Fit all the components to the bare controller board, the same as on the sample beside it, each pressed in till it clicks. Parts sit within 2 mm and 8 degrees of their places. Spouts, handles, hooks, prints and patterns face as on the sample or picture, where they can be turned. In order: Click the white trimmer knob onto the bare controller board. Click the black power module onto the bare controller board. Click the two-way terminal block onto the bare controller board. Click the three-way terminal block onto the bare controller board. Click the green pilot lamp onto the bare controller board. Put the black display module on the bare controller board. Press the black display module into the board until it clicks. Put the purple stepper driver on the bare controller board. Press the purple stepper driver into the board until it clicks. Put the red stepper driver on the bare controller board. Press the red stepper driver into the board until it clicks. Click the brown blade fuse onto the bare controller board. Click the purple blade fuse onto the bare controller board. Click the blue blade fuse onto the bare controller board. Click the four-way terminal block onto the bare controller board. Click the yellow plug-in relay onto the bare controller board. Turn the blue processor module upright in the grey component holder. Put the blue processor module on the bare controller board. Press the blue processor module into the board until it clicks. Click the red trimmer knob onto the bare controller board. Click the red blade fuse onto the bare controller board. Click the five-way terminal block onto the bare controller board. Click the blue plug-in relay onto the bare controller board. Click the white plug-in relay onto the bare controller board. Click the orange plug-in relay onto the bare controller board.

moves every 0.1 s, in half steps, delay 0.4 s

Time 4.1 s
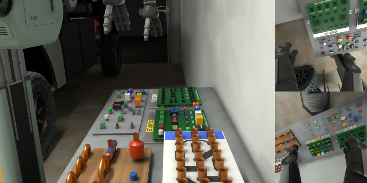C515 R478515549500600500538500593126t500425645i523574647m500574647r477574647e435427489 L516534633500600500462500408126t500576645i523412640m500426647r477412640e458432673

R493498491 Lt500496500m500504500
R488498478 L496496498t500493500m500508500
R480498453 Lt500490500m500510500
R471500428 Lt500489500m500510500
R462500402e456490422 L497496497t500491500m500510500
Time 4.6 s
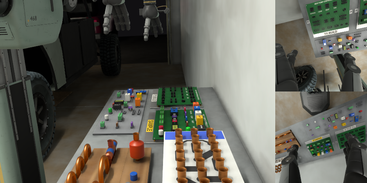C515 R478515549500600500538500593126t500425645i523574647m500574647r477574647e435427489 L516534633500600500462500408126t500575645i523398630m500426647r477398630e458432673

R455498384e432478414 Lt500492500m500510500
R448496368e416486403 L496496498t500494500m500511500
R444496358e411504396 L496496500t500494499m500511500
R442498351e404516398 Lt500494499m500511500
R441498344e385510412 Lt500493499m500511500
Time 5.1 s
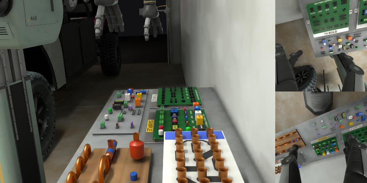C515 R471516531501600500538500593126t500425645i523574647m500574647r477574647e428426475 L516533633500600500462500408102t500562646i523398630m500442647r477398630e458432673

R440498346e379512427 Lt500492500m500511500
R439496348e385526433 L497496501t500491500m500512500
R444498358e401538442 Lt500491500m500512500
R451498367e416542453 Lt500491500m500512500
R457498383e429538467 L498498499t500491500m500505500
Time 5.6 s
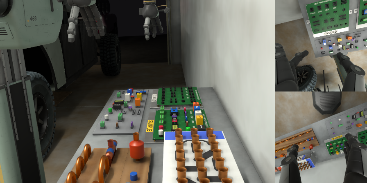C515 R455515492501600501538499593126t500425645i523574647m500574647r477574647e400427448 L516533633500600500462500408077t500553645i523398630m500458647r477398630e458432673

R462498398e440522484 Lt500491500m500505500
R471496423e458504498 Lt500490500
R482494449e475494503 Lt500489500
R490496472e488492504 Lt500498500i500499499m500503500r500499499
R496498490e498494504 Lt500494499i500501500m500511497r500501500
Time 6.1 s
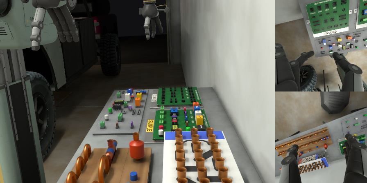C515 R440516457501600501537498593126t500425645i523574647m500574647r477574647e372437433 L516533633500600500462500408050t500541645i523398630m500473647r477398630e458432673

Re504496502 Lt500498500i500499499m500500499r500499499
Lt500495500m500497500
Lt500498500m500498501
Lt500493498i500499499m500509497r500499499
Lt500498500i500497498m500499501r500497498
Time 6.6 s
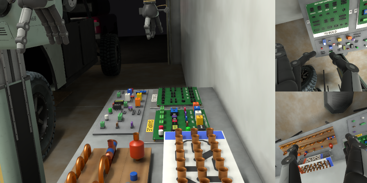C515 R436515448500600500537500593126t500425645i523574647m500574647r477574647e364438433 L516533633500600500462500408033t500531645i523401632m500481646r477401632e458432673

R496496500 L496496500t500498500i500497497m500496501r500497497
hold
hold
L497498501
hold
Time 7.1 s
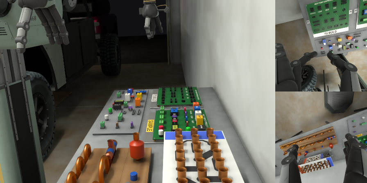C515 R436515448500600500537500593126t500425645i523574647m500574647r477574647e365438433 L516532633500600500462501408028t500526644i523400631m500480646r477400631e458431673

hold
L497500501500498500500
L496500505498494499500
L494502508496488498500
L493504512496482500500
L490508513496476500500
L489512515493470501500e487516521
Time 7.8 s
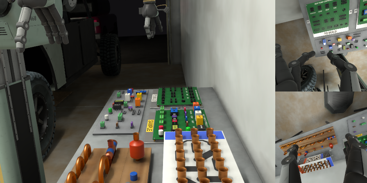C515 R436515448500600500537500593126t500425645i523574647m500574647r477574647e364438433 L515532633500600500463500407032t500526645i523397629m500476647r477397629e458431673

L488516514491466501500e483522525
L486520514488462502500e483530530
L483522510488456504500
L482526506487452505500
L481534499484450508500
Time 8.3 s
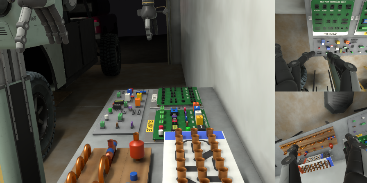C515 R436515448500600500537500593126t500425645i523574647m500574647r477574647e364438433 L514535637500600495484495401032t500526645i523397629m500476647r477397629e455435678

L478540491482448512500
L476542479481446514500
L476542469482446517500e495568528
L475544455481446520500e501578524
L474546442479446524500e508586516
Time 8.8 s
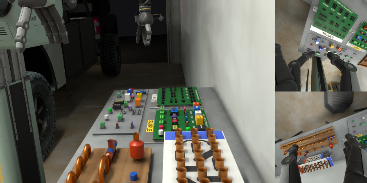C515 R436515448500600500537500593126t500425645i523574647m500574647r477574647e364438433 L509543637500598481528482406032t500526645i523397629m500476647r477397629e450447688

L475544429480448527500e516586509
L472540415482450529500e521588502
L472534404485454533500
L470528395486456535500e541586484
L466522387489460539500e549578475
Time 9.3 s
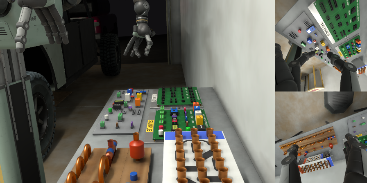C515 R436515448500600500537500593126t500425645i523574647m500574647r477574647e364438433 L503556625495593463573478436032t500526645i523397629m500476647r477397629e449466696

L463516383491464537500e556568464
L456508370494466541500e567566452
L453502377501470539500e571554443
L450498389507474535500e571536438
L444494393510476534500e570524434
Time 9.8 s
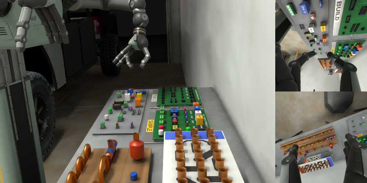C515 R436515448500600500537500593126t500425645i523574647m500574647r477574647e364438433 L495564598485584448596500472032t500526645i523397629m500476647r477397629e457488693

L444492406513478531500e571510427
L443490418517482527500e569502422
L443492427523482522500e568490418
L446496441527480520500e562478417
L451500456529480514500e555466419
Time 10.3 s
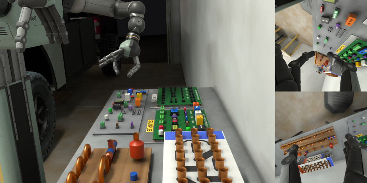C515 R436515448500600500537500593126t500425645i523574647m500574647r477574647e364438433 L480564566471579447594534499032t500526645i523397629m500476647r477397629e476500677

L455502468529480510500e549458418
L464504481531480504500e542454420
L471506490532478500500e537446420
Re501498503 L481510499529478497500e528442427
L486510507528478494500e520440435
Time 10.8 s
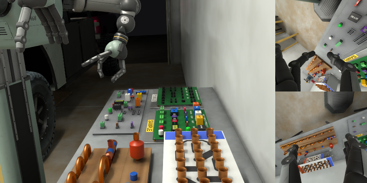C515 R436515448500600500537500593126t500425645i523574647m500574647r477574647e364438433 L466563550466585460585546525032t500526645i523397629m500476647r477397629e492496655

L495508513526478489500e513440436
L501510518524476488500e507442440
L508506518522476488500e503444445
L511506520521480487500e501450451
L514506523517480485500e496454457
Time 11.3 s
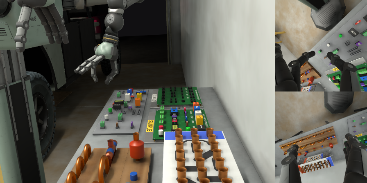C515 R436515447500600500537500593126t500425645i523574647m500574647r477574647e364438434 L461566550475595479578532553032t500526645i523397629m500476647r477397629e500481634

L517502522514482486500e495458465
L515502521512484487500e493464469
L515500517509488489500e494470474
L512498513507490492500e494476478
L509498510505492493500
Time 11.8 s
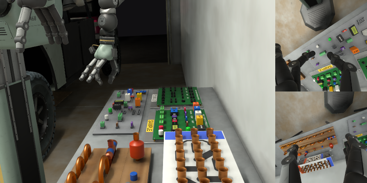C515 R436515447500600500537500593126t500425645i523574647m500574647r477574647e364437433 L464568555491599493568511573032t500526645i523397629m500476647r477397629e501467621

L505500509
L501500507501498498500
L498498504
hold
hold
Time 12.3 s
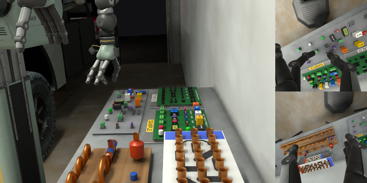C515 R436515447500600500537500593126t500425645i523574647m500574647r477574647e364437433 L468568558500600500561500579032t500526645i523397629m500476647r477397629e499459614

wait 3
L500500504
hold
hold
L494494489
L488492471
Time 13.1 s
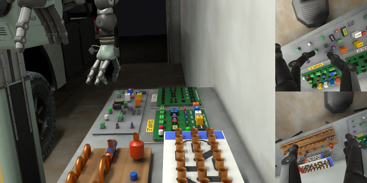C515 R436515447500600500537500593126t500425645i523574647m500574647r477574647e364438433 L468568559500600500560500580032t500526645i523397629m500476647r477397629e499459614

L482504449
L477522434e495516418
L478546443
L485566468
L494566489
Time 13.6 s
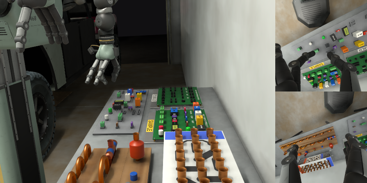C515 R436515448500600500537500593126t500425645i523574647m500574647r477574647e364438433 L468568556500600500560500580032t500526645i523397629m500476647r477397629e499459611

L498554499
L499538502
L497522501
L497510501
hold
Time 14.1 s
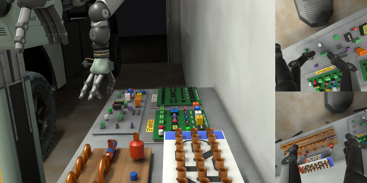C515 R436515447500600500538500593126t500425645i523574647m500574647r477574647e364438434 L463581544500600501560499580032t500526645i523397629m500476647r477397629e498469595

hold
L498498504
L498500504t500499500m500502500
L498504499m500501500
L499512497501498498500t500495499i500502502m500508498r500502502
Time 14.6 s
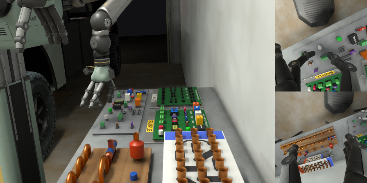C515 R436515447500600500537500593126t500425645i523574647m500574647r477574647e364438433 L463587544500600500560500580032t500526645i523397629m500476647r477397629e498474594

L500524496t500499500i500500501m500501500r500500501
L500532496e495522481
L498540499499500497500t500494499i500502502m500509498r500502502e495524481
L498542499499500497500t500500501i500501500m500500501r500501500
L499536502t500499500i500499499m500502500r500499499
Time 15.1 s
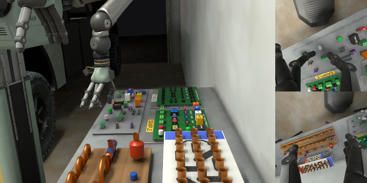C515 R436515447500600500537500593126t500425645i523574647m500574647r477574647e364438434 L463588543501600500560499580028t500525644i523397629m500478646r477397629e498475593

L499524502t500501501m500496501
L498512504i500496496r500496496
Li500497497r500497497
L499500502i500497497r500497497
hold
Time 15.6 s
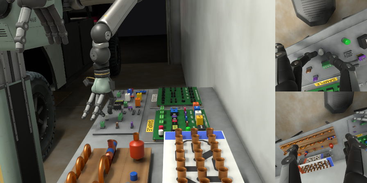C515 R436515447500600500538500593126t500425645i523574647m500574647r477574647e364438434 L463598542502600501560498580022t500522645i523400632m500482646r477400632e497481589

Lt500498500i500498498m500501500r500498498
Lt500495500m500505500
Lt500495500
Lt500495500i500497497m500505500r500497497
Lt500495500m500505500
Lt500495500m500505500
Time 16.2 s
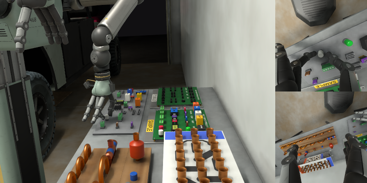C515 R436515447500600500537500593126t500425645i523574647m500574647r477574647e364438434 L463600542502600500560498580024t500522645i523400631m500480646r477400631e497483589

L499498502t500499500m500501500
Lt500492496i500498498m500513494r500498498
Lt500483492i500501501m500525487r500501501
Lt500478488i500504503m500533480r500504503
Lt500479489i500506504m500532481r500506504
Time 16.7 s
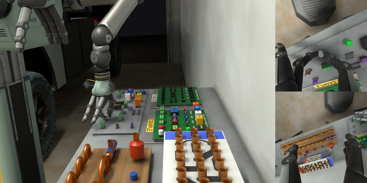C515 R436515447500600500537500593126t500425645i523574647m500574647r477574647e364438434 L463600542502600500560498580012t500516645i523401632m500486647r477401632e497483589

Li500506504r500506504
Li500507504r500507504
Li500507504r500507504
Li500507504r500507504
L499494502i500507504r500507504
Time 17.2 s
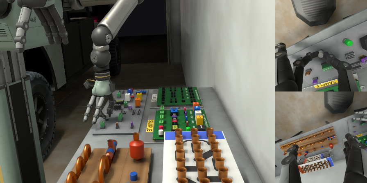C515 R436515447500600500537500593126t500425645i523574647m500574647r477574647e364438434 L463600542502600500560498580009t500514644i523406636m500487646r477406636e497483589

L502478505500498500500i500507504r500507504
L511460511500494500500i500507503r500507503
L538456529500480500500
L571462548498464499500
L590478565498454499500e515478601
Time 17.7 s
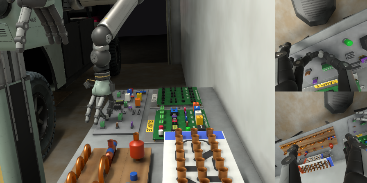C515 R436515447500600500537500593126t500425645i523574647m500574647r477574647e364438434 L463600542502600500560498580009t500514644i523416642m500487646r477416642e497483589

L600492571500448500500e510486603
L603498570499448502500e503494598
L605498571500448500500e498502590
L603498570500448500500e494518588
L600500571500448500500e491524585
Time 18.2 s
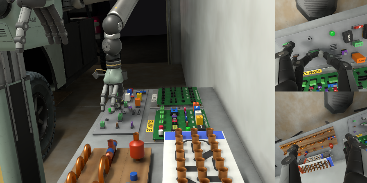C515 R436515447500600500537500593126t500425645i523574647m500574647r477574647e364438434 L477591551502600500539499592009t500514644i523423645m500487646r477423645e501475606

L592502566498452499500e489516563
L584502558499456497500e491506542
L567506547501464498500
L550512536500474500500
L528518520500484500500
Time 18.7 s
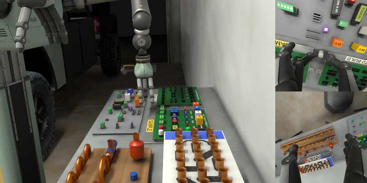C515 R436515447500600500537500593126t500425645i523574647m500574647r477574647e364438434 L506590569501600500490500599009t500514644i523423645m500487646r477423645e501478631

L513516510
L503510503
hold
hold
hold
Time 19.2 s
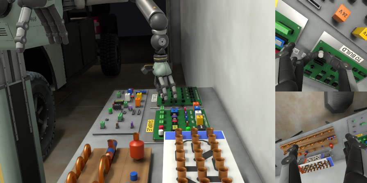C515 R436515448500600500537500593126t500425645i523574647m500574647r477574647e364438434 L523593580501600500461501592009t500514644i523423645m500487646r477423645e499480638

hold
hold
L498498499
hold
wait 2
L497504501498498499500
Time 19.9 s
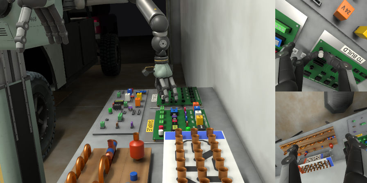C515 R436515448500600500537500593126t500425645i523574647m500574647r477574647e364438434 L524595581502600500461501592009t500514644i523423645m500487646r477423645e499481638

L495508502
L497508503
L497508501
L497510501
L497510501
L499506502
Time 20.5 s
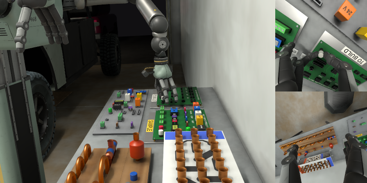C515 R436515448500600500537500593126t500425645i523574647m500574647r477574647e364438434 L523596580502600499460502592009t500514644i523423645m500487646r477423645e499482638

L499502502498500499500
hold
hold
L499512502
L499522502
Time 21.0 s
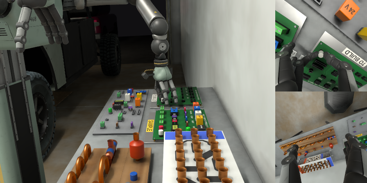C515 R436515448500600500537500593126t500425645i523574647m500574647r477574647e364438434 L523598580502600499460502592009t500514644i523423645m500487646r477423645e500483638

L499526502
L499530502
L498532504
L498530504
hold
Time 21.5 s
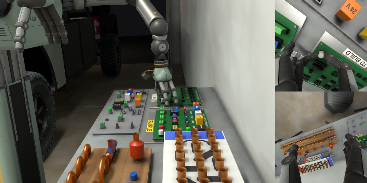C515 R436515448500600500537500593126t500425645i523574647m500574647r477574647e364438434 L523599580503600498460502592008t500514643i523423645m500488645r477423645e499484638

hold
L498508504m500530484
L498492504e502488501
L498490504
hold
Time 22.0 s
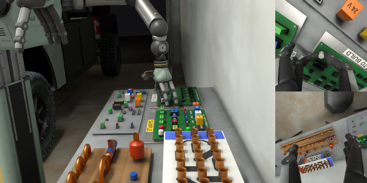C515 R435515447500600500537500593126t500425645i523574647m500574647r477574647e365438434 L523599580503600498460502592008t500514643i523423645m500488644r477423645e500485638

hold
hold
L499496502t500484493m500525488
L499498502t500495498m500509497
Lt500501500m500501500
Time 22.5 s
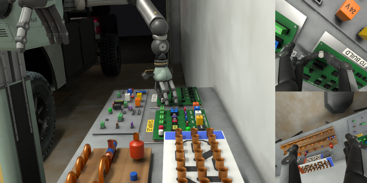C515 R436515447500600500538500593126t500425645i523574647m500574647r477574647e364438434 L523598580502600499460502592009t500514643i523423645m500488645r477423645e500483638

L499496502m500500499
L496482500t500501499m500500499
L486466498500502500500m500500499
L455460494500510500500t500503500i500498499m500498500r500498499
L422464490503518499500t500508501i500489495m500492501r500489495
L400478485503524499500t500512501i500486492m500489501r500486492e500488496
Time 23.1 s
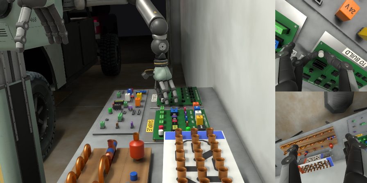C515 R436515448500600500537500593126t500425645i523574647m500574647r477574647e364438434 L523598580502600499460502592013t500516644i523423645m500485646r477423645e499483638

L390492483502526501500t500511501i500484490m500489501r500484490e503492486
L386500483502526501500i500486490r500486490e506498479
L388500482502526501500i500489492m500496500r500489492
L398502486503524503500i500493495r500493495
L410504487501520503500
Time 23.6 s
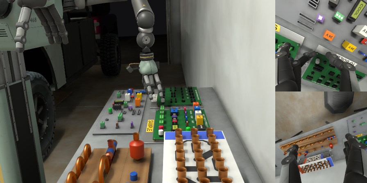C515 R436515448500600500537500593126t500425645i523574647m500574647r477574647e364438434 L505590578503600499474501596029t500524644i523412639m500478646r477412639e499478641

L428508490500516500500i500499499r500499499
L447514493502512501500
L469518496
L486518498500504500500i500499499r500499499
L495510502
